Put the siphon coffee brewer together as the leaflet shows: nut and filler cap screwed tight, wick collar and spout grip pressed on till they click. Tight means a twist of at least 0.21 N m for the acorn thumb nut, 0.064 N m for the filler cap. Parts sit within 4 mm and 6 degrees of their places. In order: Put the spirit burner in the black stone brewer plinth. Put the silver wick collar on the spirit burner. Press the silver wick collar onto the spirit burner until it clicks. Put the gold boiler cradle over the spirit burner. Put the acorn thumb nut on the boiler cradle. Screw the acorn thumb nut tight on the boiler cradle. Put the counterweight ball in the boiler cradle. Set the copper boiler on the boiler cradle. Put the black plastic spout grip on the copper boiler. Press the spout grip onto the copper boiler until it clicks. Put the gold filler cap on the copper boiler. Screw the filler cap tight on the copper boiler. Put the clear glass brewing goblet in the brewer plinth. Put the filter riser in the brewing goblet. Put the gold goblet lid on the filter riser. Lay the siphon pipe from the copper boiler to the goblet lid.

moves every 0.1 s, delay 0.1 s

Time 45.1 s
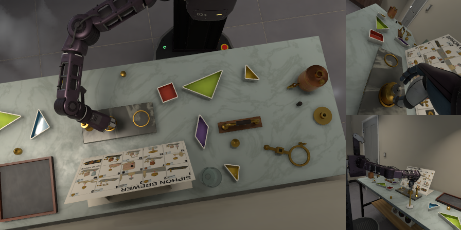C579 R441793299500600500593500464036t512515604i520564605m505564605r492533556l482533550e431741369

R501509501
R501510501e501501498
R501507501
hold
hold
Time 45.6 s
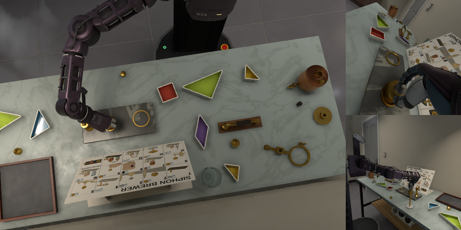C579 R441796299500600500593500464036t513515604i520564605m505564605r492533556l482533550e432742368

R501500500t500505500i500496500m500495500
Rt500509500
Rt500504500i500496500m500495500
Rt500504500i500496500m500495500
Rt500499500i500496500m500495500
Ri500495500m500501500
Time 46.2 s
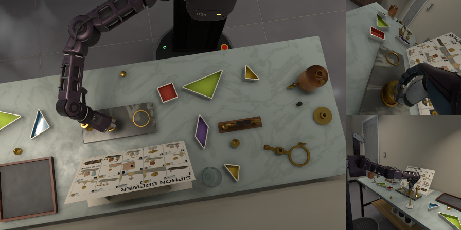C579 R441797299500600500593500464025t512520605i520558605m505558606r492533556l482533550e432742368

R501499501t500505499i500499500m500499499
Rt501512497i500498499m500497498r500500498l501501498
Rm500495498
Rt501508498m500496499r500500497
R501497501t501508498i499496499l500500498
R501496501r500500498
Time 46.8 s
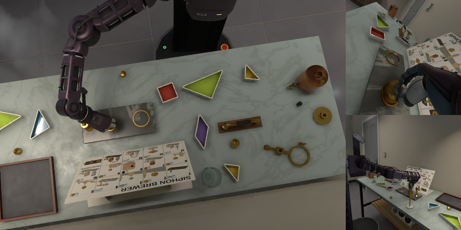C579 R441797299500600500593500464024t513522604i520558605m506558605r492534553l482534548e432742368

R501496501r500500498l500500498
Rm500495498r500500498l500500498
hold
Rr500500498l500501498
hold
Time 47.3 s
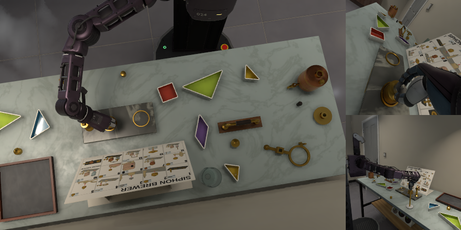C579 R441796299500600500593500464024t513522604i520558605m506557605r492533550l482534545e432742369

Rt500509498i499495499r500501498l500501498
R501501500
R501503500t500507498i500496499m500496499
Rt500502500i500499500m500499500l500500501
Rt500499500i500501500m500501500r500499501
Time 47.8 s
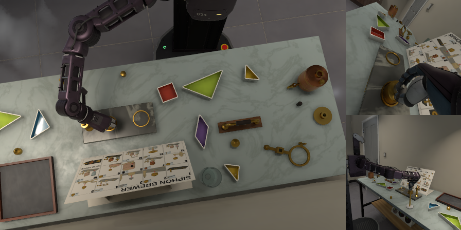C579 R441797299500600500593500464024t513522604i520558605m506557605r492534548l482535543e432742368

Rt500497500i500504500m500503500
Rt500496500i500505500m500505500
Ri500503500
Rt500497500r500500502l500499502
Ri500501500r500500503
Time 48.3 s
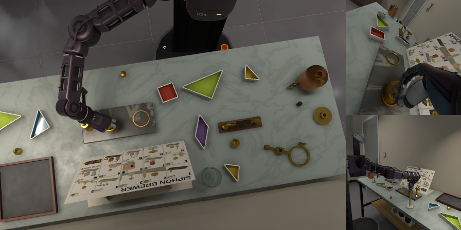C579 R441797299500600500593500464033t512517604i520563605m506563605r492533549l482535544e432742368

hold
Rt500499500l500500501
Rm500501500r500500502l500500501
hold
Rr500501503l501499503
R501498501l501499503
R501489501
R503480501t500498500i500502500m500501500
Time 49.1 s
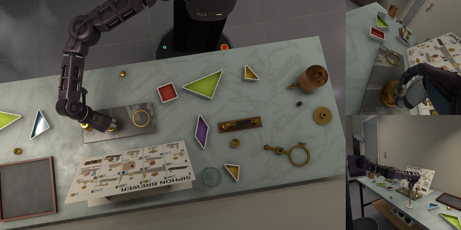C579 R441796299500600500593500464036t512516604i520563605m506564605r492534555l482533549e432742368

R509475501500498500500
R517475501500496500500
R533478501500493501500
R547483502501491502500
R555488502501489502500e504495492
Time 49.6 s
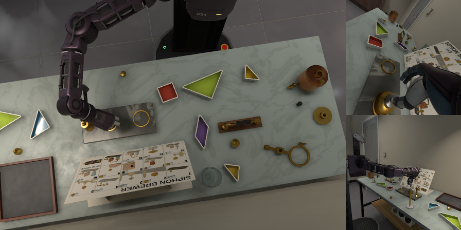C579 R448785299500600500595500469039t512514604i520565605m506565605r492534555l482533550e431738369

R558492502501488501500
R559495502500488501500
R559498502500488501500e512498481
R555500502500488501500e514496479
R549501502500490501500e515498479
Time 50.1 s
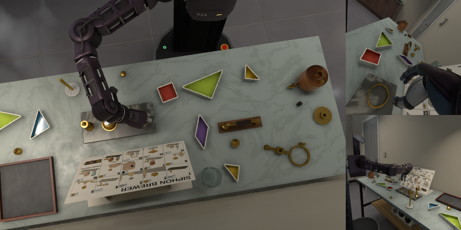C579 R477782300496600500599504489039t512514604i520565605m506565605r492534555l482533550e435737362

R536503502500493501500e512500484
R525503501500495500500
R513502501
hold
hold
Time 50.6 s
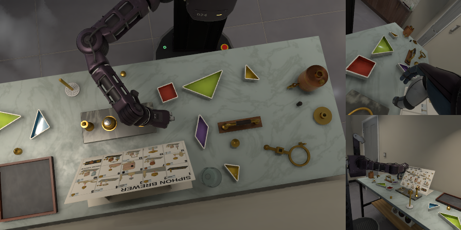C579 R494783300495600500600505502039t512514604i520565605m506565605r492534555l482533550e441737354

hold
B501501504
B503505517
B506511534
B508516550
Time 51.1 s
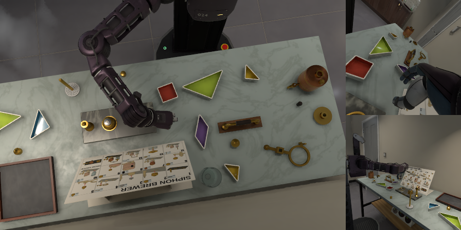C579 R499783298495600500600505505039t512514604i520565605m506565605r492534555l482533550e443737352

B510520561
B511522567
B510521566
B509518559
B508515548
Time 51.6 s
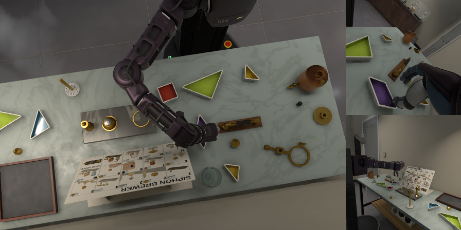C579 R539783287495600499596505527039t512514604i520565605m506565605r492534555l482533550e470737328

B506510532
hold
hold
hold
hold
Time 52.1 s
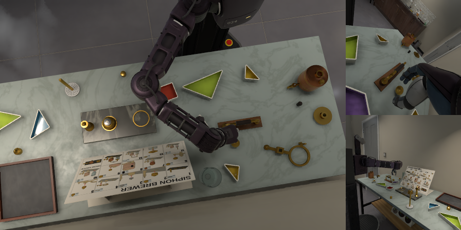C579 R552783286495600498594505534039t512514604i520565605m506565605r492534555l482533550e484737319

hold
hold
hold
hold
R510502499500503500500
R521505496500506500500
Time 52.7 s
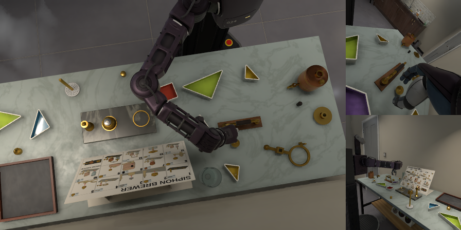C579 R552783286495600498594505534039t512514604i520565605m506565605r492534555l482533550e484737319

R535508493500509500500
R545511491500512500500
R552513490500515500500
R554513489499516500500
R555513489499515500500e542502489
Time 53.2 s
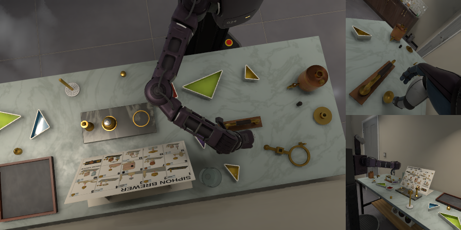C579 R571788282495600500598505517039t512514604i520565605m506565605r492534555l482533550e497739313

R556514489499515500500e546503491
R555514489499516500500e549502493
R554515489499516500500
R550513490499514500500
R544513491499512499500
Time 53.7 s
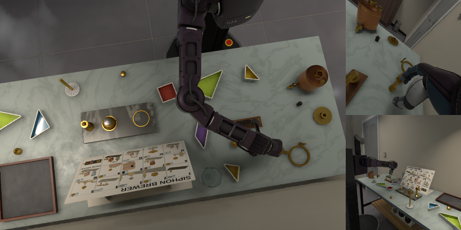C579 R599795275494600501599506490039t512514604i520565605m506565605r492534555l482533550e522741309

R533511493498510499500
R522509496498507500500
R511505498
hold
hold
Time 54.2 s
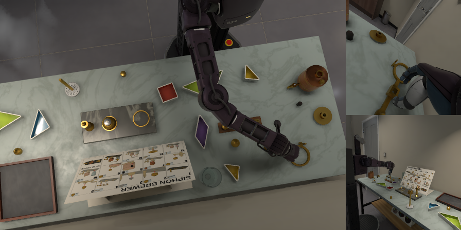C579 R614801272495600501597506475039t512514604i520565605m506565605r492534555l482533550e539744311

hold
R500506501500501500500
R500512501
R500516501
R500516501
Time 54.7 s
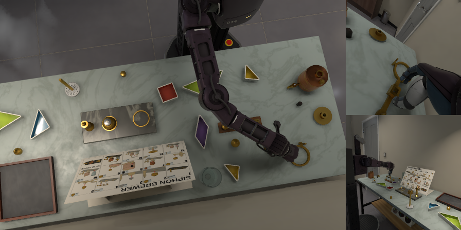C579 R614803272495600501597505474039t512514604i520565605m506565605r492534555l482533550e539746312

R500513501
R500510502
hold
R501502501
Rm499501500
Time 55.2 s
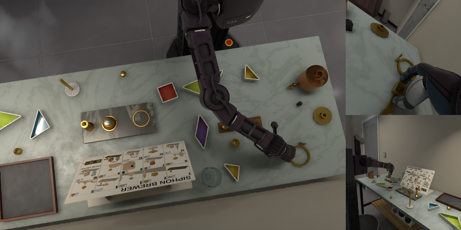C579 R614809272495600501597505474039t512514604i520565605m506565605r492534555l482533550e540749313

Rt500512500i500489500m499489500
hold
Rt500511500i500488500m500488500
Rt501504499i499499499m500500499
Rt502516495i499497498m500495497r500500498l500500498
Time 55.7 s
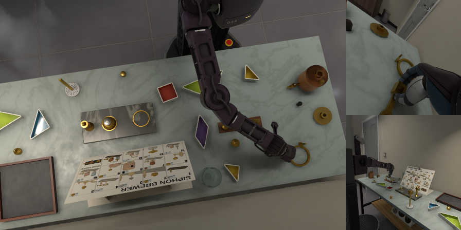C579 R614809272495600501597505474023t512521605i520556605m505556606r492534555l482533550e541749313

R499502502t503527489i498491496m500490494
R500500501t503528489i499489497m500488495r500500497l501500498
R501497501t503528488i499486496m499485494l501501498
R501491501r500500498
R501482502r500500498l500500498
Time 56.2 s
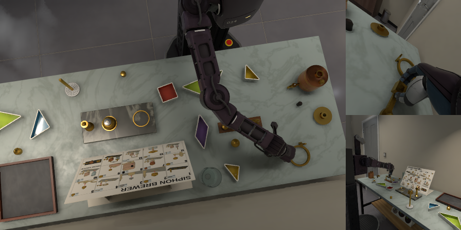C579 R614809272495600501596505474021t513524604i520557604m505557604r492534553l483533547e540749313

R500477502500500500500r500500498l500500498
R500475501e496484496
R500480501t503525490m500483493r500500498l500500498
R501488501
Rr500500498l500501499
